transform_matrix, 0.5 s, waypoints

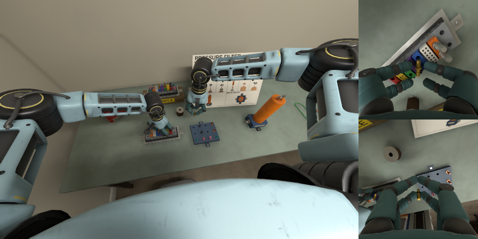R 452 -156 136, -1 0 -100, -30 -95 0, 0, tips 19 -7 131, 19 6 130, -19 11 131, -19 -10 131. L 423 27 42, 0 0 -100, 68 73 0, 17, tips 19 16 109, 19 -17 109, -19 -17 109, -19 17 109. Base. Head -11 58. Camera 121 -14 617, 52 -10 -85, -19 -98 0
right matrix: 0.952 -0.304 -0.008 0.452 -0.304 -0.953 0.003 -0.156 -0.009 -0.001 -1.000 0.136; gripper: 0.000; thumb: 0.019 -0.007 0.131; index: 0.019 0.006 0.130; middle: -0.019 0.011 0.131; ring: -0.019 -0.010 0.131
left matrix: -0.734 0.679 0.001 0.423 0.679 0.734 0.000 0.027 -0.001 0.000 -1.000 0.042; gripper: 0.017; thumb: 0.019 0.016 0.109; index: 0.019 -0.017 0.109; middle: -0.019 -0.017 0.109; ring: -0.019 0.017 0.109
base: 0.000 0.000 0.000
head: -0.190 1.016

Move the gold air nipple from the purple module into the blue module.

right matrix: 0.952 -0.304 -0.008 0.452 -0.304 -0.953 0.004 -0.156 -0.009 -0.001 -1.000 0.136; thumb: 0.019 -0.006 0.130; index: 0.019 0.003 0.129; middle: -0.019 0.006 0.130; ring: -0.019 -0.005 0.129
left matrix: -0.735 0.678 0.000 0.423 0.678 0.735 0.000 0.027 -0.001 0.000 -1.000 0.043; gripper: 0.000; thumb: 0.019 0.007 0.109; index: 0.019 -0.008 0.109; middle: -0.019 -0.007 0.109; ring: -0.019 0.007 0.109
